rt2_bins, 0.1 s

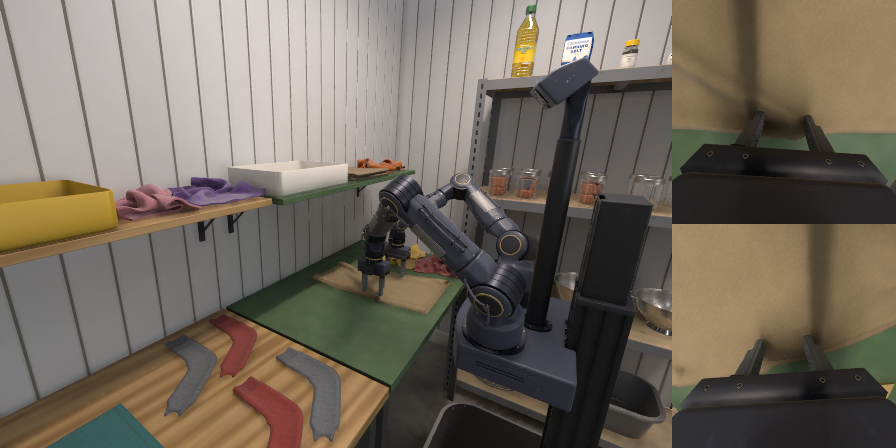R 490 -136 26, 0 0 -100, 100 0 0, 55. L 489 58 25, 0 0 -100, -100 0 0, 56. Base. Camera -29 1035 585, 56 -79 -27, -82 -58 1

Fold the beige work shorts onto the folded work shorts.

0 128 128 128 128 128 128 127 128 129 128 128 128 128 128 128 128 128
